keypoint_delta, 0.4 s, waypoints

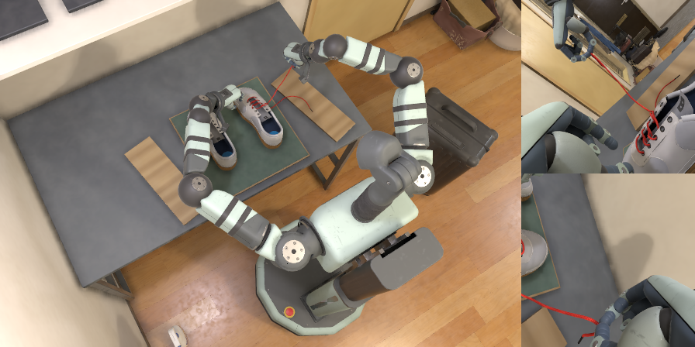R 189 1267 862, 15 98 13, -78 4 63, 0, tips 15 34 92, 16 43 92, 6 37 53, -8 35 48. L 5 1333 744, 22 96 20, -64 29 -71, 9, tips 13 -24 104, 13 -55 105, 5 -37 63, -8 -34 56. Base. Camera 2260, 6 94 35, 100 -6 0

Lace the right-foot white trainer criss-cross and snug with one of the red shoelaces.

R498442477522493506530492513t501505497i501496498m500500502r500500501 L500499500497502496503499503t500500500i500499500m500499500r500500500 B500500500
